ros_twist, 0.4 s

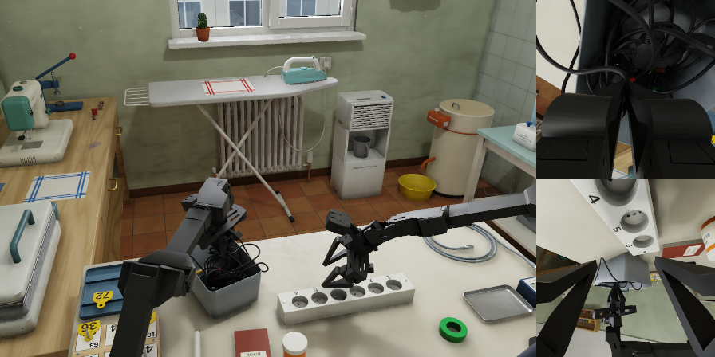R 396 -34 113, 35 57 -74, -89 46 -7, 66. L 556 168 94, 8 -4 -100, -53 84 -8, 0. Camera -299 346 789, 83 -28 -48, -32 -95 1

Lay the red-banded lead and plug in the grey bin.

right_twist: {linear: {x: 0.000, y: 0.000, z: 0.000}, angular: {x: 0.00, y: 0.00, z: 0.00}}
right_gripper: {position: 0.066}
left_twist: {linear: {x: 0.040, y: 0.032, z: -0.045}, angular: {x: -0.19, y: 0.07, z: 2.07}}
left_gripper: {position: 0.000}
